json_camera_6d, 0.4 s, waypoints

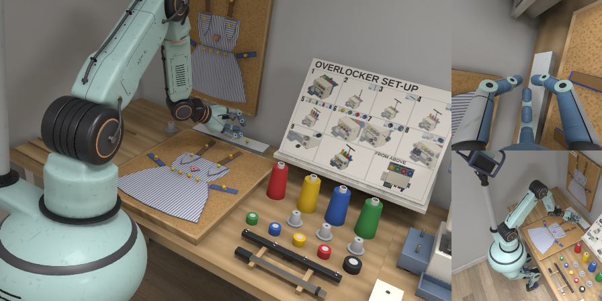R 47 -76 1366, 74 24 63, -49 84 25, 18, tips 0 -17 147, 15 8 146, -15 9 147. Base. Camera 668, 9 -87 -49
{"arm": {"position": [0.047, -0.076, 1.366], "rotation": [0.473, 0.490, -0.732, -0.486, 0.838, 0.247], "gripper": 0.018, "thumb": [0.000, -0.017, 0.147], "index": [0.015, 0.008, 0.146], "middle": [-0.015, 0.009, 0.147]}, "base": [0.000, 0.000, 0.000]}

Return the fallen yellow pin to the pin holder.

{"arm": {"position": [0.052, -0.076, 1.369], "rotation": [0.152, 0.777, -0.610, -0.761, 0.486, 0.430], "gripper": 0.019, "thumb": [0.000, -0.017, 0.147], "index": [0.015, 0.008, 0.146], "middle": [-0.015, 0.009, 0.147]}, "base": [0.000, 0.000, 0.000]}
